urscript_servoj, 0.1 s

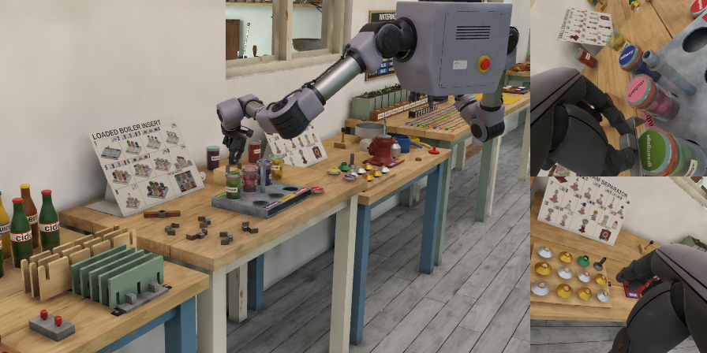R joints 14 19 127 17 -98 11, 496 -330 317, 6 0 -100, 100 0 6, 96, tips 15 -12 123, 26 105 124, 5 106 125, -16 106 122, -40 102 103. L joints -5 53 99 72 -52 -50, 475 483 168, 22 14 -97, -69 72 -5, 4, tips 14 -33 124, 22 -60 125, 5 -44 63, -12 -42 56, -28 -40 51. Torso joints 732. Base. Camera -1447 1308 709, 86 -42 -28, -44 -90 2
servoj([0.2450, 0.3335, 2.2083, 0.3014, -1.7141, 0.1994]) # right
rq_move(0) # right
set_thumb([0.015, -0.012, 0.123]) # right
set_index([0.026, 0.105, 0.124]) # right
set_middle([0.005, 0.106, 0.125]) # right
set_ring([-0.016, 0.106, 0.122]) # right
set_little([-0.040, 0.102, 0.103]) # right
servoj([-0.0803, 0.9318, 1.7310, 1.2486, -0.9089, -0.8695]) # left
rq_move(243) # left
set_thumb([0.014, -0.033, 0.124]) # left
set_index([0.022, -0.060, 0.125]) # left
set_middle([0.005, -0.044, 0.063]) # left
set_ring([-0.012, -0.042, 0.056]) # left
set_little([-0.028, -0.040, 0.051]) # left
set_torso([0.732])
set_base([0.000, 0.000, 0.0000])

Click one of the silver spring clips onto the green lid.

servoj([0.2455, 0.3345, 2.2080, 0.3024, -1.7141, 0.1999]) # right
servoj([-0.1094, 0.9171, 1.7321, 1.2174, -0.8468, -0.8488]) # left
rq_move(255) # left
set_thumb([0.016, -0.044, 0.121]) # left
set_index([0.021, -0.050, 0.122]) # left
set_middle([0.005, -0.045, 0.063]) # left
set_little([-0.027, -0.040, 0.050]) # left
set_base([0.000, 0.000, 0.0002])
